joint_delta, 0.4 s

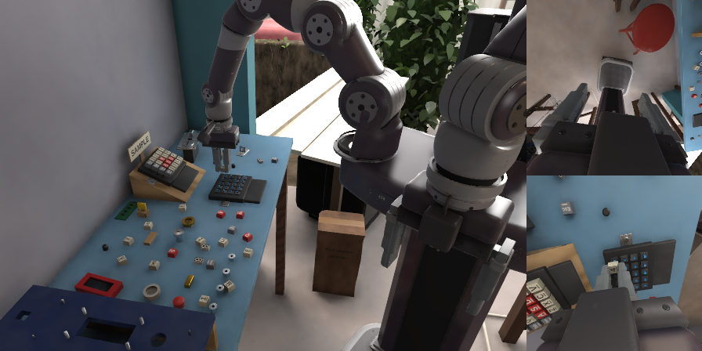R joints 81 38 24 93 1 26 66, 125 -587 56, 0 0 -100, -54 84 0, 17. L joints -26 6 7 122 0 44 26, 331 56 250, 0 0 -100, 0 -100 0, 94. Torso joints 737. Base. Camera 690 123 585, -61 -59 -53, -69 72 -1

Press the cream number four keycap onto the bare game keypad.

R500520507490500483500490
